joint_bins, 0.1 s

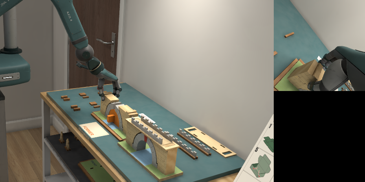R joints -78 40 116 -14 -15, 164 534 113, 16 1 -99, 0 100 1, 35, tips 15 19 124, 20 69 125, 5 69 125. Torso joints 731. Base. Camera 1558 -208 732, -79 50 -35, 51 86 7

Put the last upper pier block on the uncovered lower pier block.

128 128 128 128 128 88 128 124 128 128 131 128 128 130 128 128 128 128 128
